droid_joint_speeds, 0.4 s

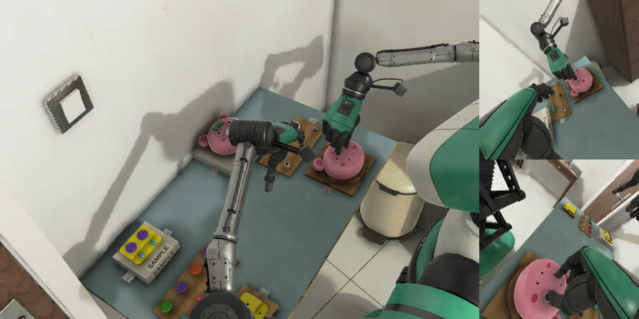R joints 101 80 -105 105 127 -65 -78, 416 -279 83, 0 5 -100, 0 100 5, 12, tips 16 28 124, 15 68 125, 6 43 74, -10 40 66, -21 39 60. L joints 95 30 -74 99 99 -69 -15, 453 -50 224, 0 0 -100, -11 99 0, 96, tips 15 28 114, 21 -121 114, 4 -123 115, -13 -122 111, -28 -117 92. Torso joints 227. Base. Camera 107 513 1044, 41 -49 -77, -82 -57 -7

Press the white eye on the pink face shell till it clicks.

[0.07, -0.14, 0.13, -0.06, 0.01, -0.09, 0.18, 0.82, -0.001, -0.003, 0.001, 0.000, 0.000, 0.000, 0.000, 0.000, 0.000, 0.000, 0.000, 0.000, 0.000, 0.000, 0.000, 0.00, 0.02, 0.00, 0.03, 0.00, 0.00, 0.01, 0.00, 0.000, 0.000, 0.000, 0.000, 0.000, 0.000, 0.000, 0.000, 0.000, 0.000, 0.000, 0.000, 0.000, 0.000, 0.000, 0.001, 0.000, 0.000, 0.000]
